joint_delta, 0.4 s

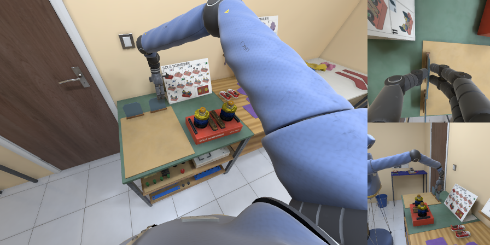R joints 108 4 -129 65 -66 36 -40, 929 -8 894, -10 -1 -100, -98 -17 10, 0, tips 0 -12 176, 15 10 177, -15 10 177. Torso joints 635. Head -12 47. Camera 136 -19 1450, 66 -14 -73, -21 -98 0

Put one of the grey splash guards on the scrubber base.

R513501503503490508497500t500518491i500487494m500487494
